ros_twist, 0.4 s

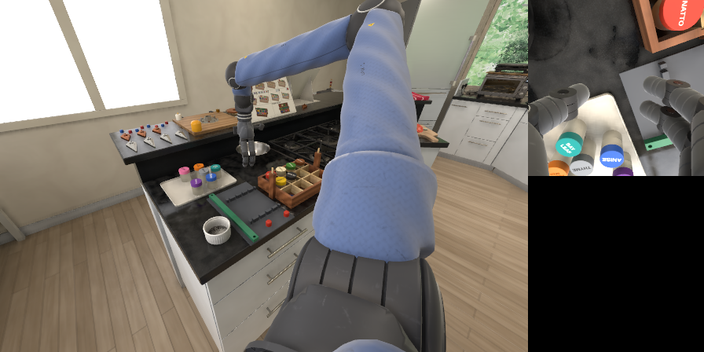R 605 -764 122, 0 2 -100, -74 68 1, 58, tips 0 -41 177, 15 39 178, -15 39 178. Base. Head -59 31. Camera 100 -87 543, 44 -73 -52, -86 -52 0

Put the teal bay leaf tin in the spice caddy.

twist: {linear: {x: 0.211, y: 0.068, z: -0.024}, angular: {x: -0.03, y: -0.02, z: 0.25}}
gripper: {position: 0.058}
thumb: {thumb_x: 0.000, thumb_y: 0.000, thumb_z: 0.000}
index: {index_x: 0.000, index_y: 0.000, index_z: 0.000}
middle: {middle_x: 0.000, middle_y: 0.000, middle_z: 0.000}
cmd_vel: {linear: {x: 0.000, y: 0.000}, angular: {z: 0.000}}
head: {pan: 0.00, tilt: 0.00}
